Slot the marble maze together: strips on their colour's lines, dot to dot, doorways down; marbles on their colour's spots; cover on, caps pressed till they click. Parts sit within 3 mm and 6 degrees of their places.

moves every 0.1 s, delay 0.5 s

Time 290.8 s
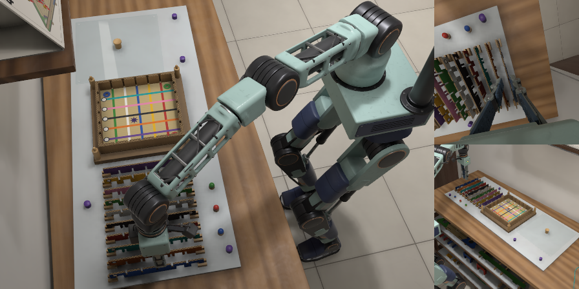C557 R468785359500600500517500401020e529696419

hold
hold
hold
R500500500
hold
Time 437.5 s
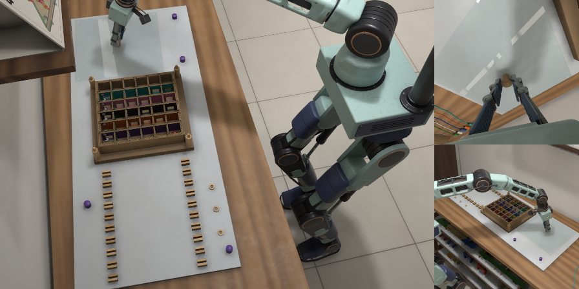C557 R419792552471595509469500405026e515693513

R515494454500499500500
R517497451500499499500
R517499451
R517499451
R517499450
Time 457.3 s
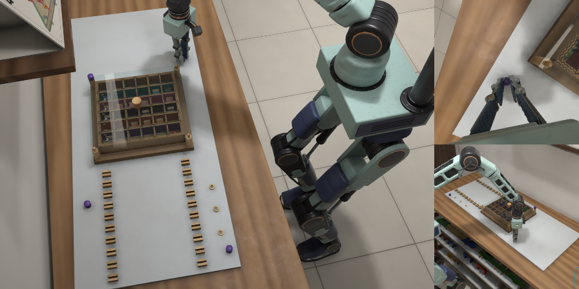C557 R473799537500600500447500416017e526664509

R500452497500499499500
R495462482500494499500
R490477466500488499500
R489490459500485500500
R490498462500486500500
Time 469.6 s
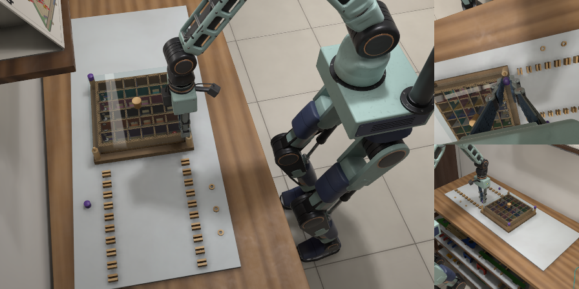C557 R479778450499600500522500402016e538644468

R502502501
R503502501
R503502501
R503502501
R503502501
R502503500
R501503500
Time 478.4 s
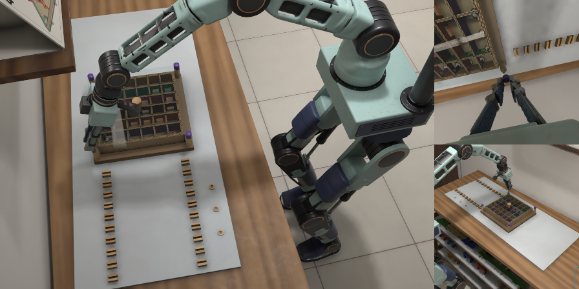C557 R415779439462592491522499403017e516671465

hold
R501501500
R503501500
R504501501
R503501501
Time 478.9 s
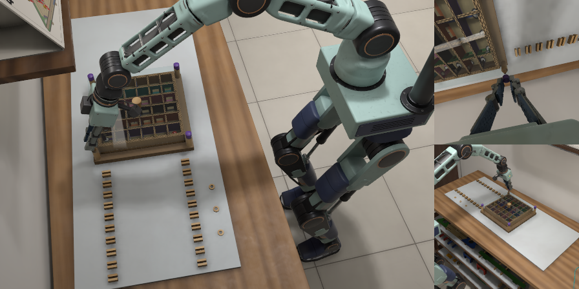C557 R415779440462592492521500402017e517671464

R502503500
R501504500
R500505500
R500505500
R500504500
R500504500
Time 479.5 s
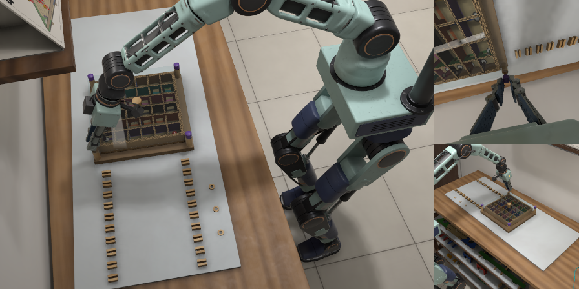C557 R417780440461592492521500402017e517670464

R500505500
R499505500
R500505500
R500507500
R500509500
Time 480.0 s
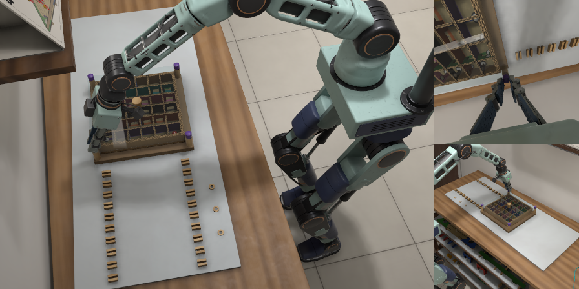C557 R417782440462592492521500402017e517671464

R500511500
hold
R499502500500500500500
hold
hold
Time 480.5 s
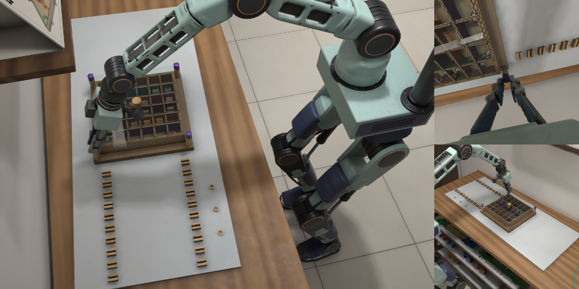C557 R417783440461592491521500402017e516672464

R499502500500500500500
hold
hold
R500500500
hold
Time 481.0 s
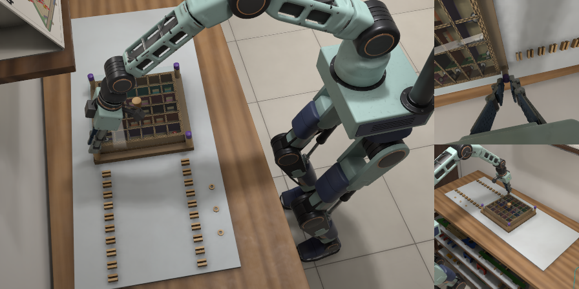C557 R417783440461592491521500402017e516672464

hold
hold
R500500500500500500513
hold
hold
hold
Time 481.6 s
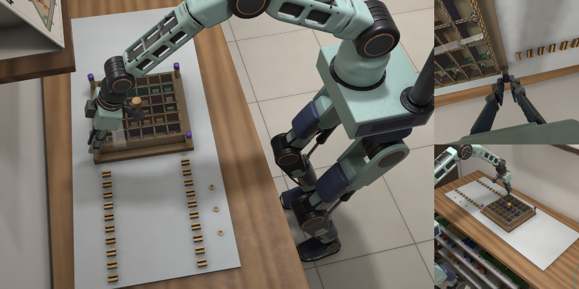C557 R417783440461592492521500402017e516671464

hold
R500493500
R500481500500499500540
R505470501500500498540
R514467503501500496540
R527468506502500494540
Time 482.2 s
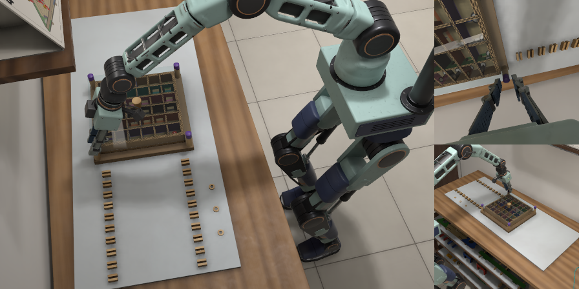C557 R417783440461592492521500402030e516672464

R541474510502500490540
R549478512503500488540
R551480512503500487540
R552481512503500487540
R552480513503500487528
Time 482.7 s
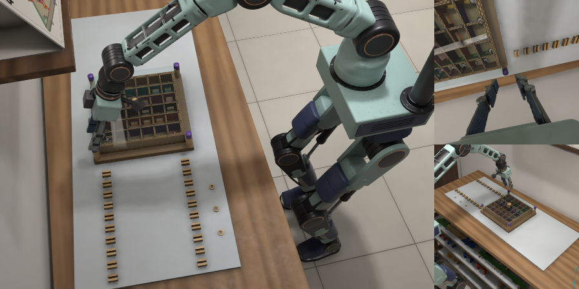C557 R420772440464593492522500402054e520664465

R547482511502500488500
R541485509502500489500
R533488507502500491500
R523491505502500493500
R513495503
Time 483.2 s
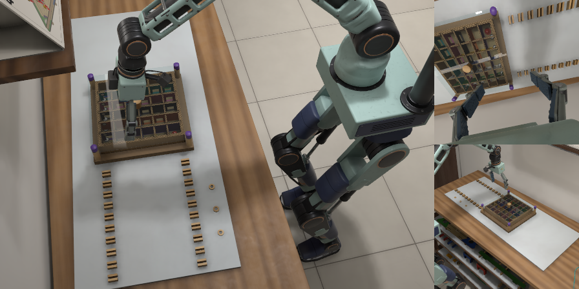C557 R445759446482598496522500402124e533648468

R505499501
hold
hold
hold
hold
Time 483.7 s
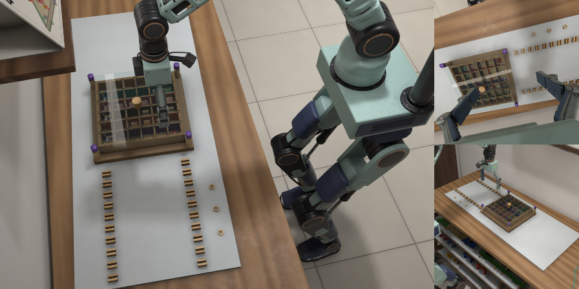C557 R466751451499600500522500402138e543640470

hold
hold
hold
hold
hold
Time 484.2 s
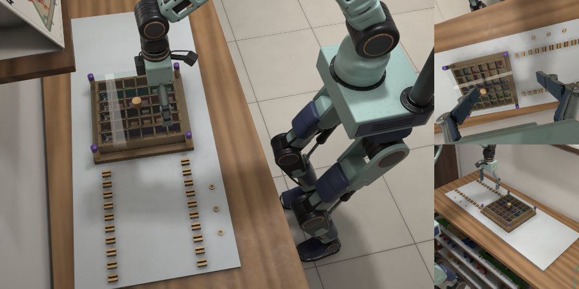C557 R466751451500600500522500402138e542640470

hold
hold
hold
hold
hold
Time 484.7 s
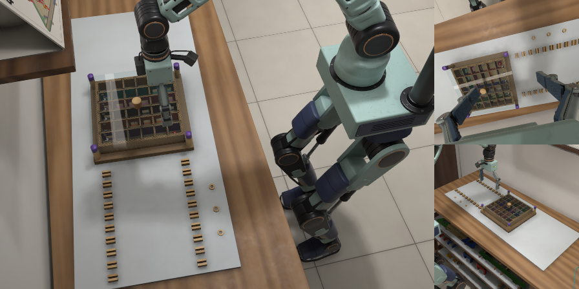C557 R466751451500600500522500402138e542640470

hold
hold
hold
hold
hold
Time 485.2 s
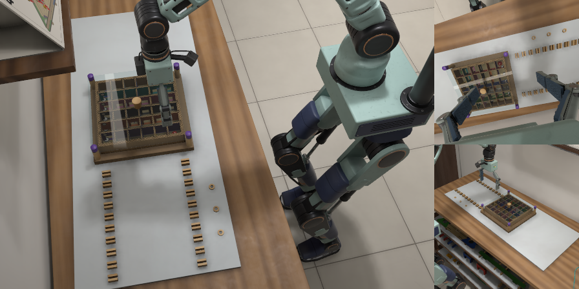C557 R466751451500600500522500402138e542640470

done
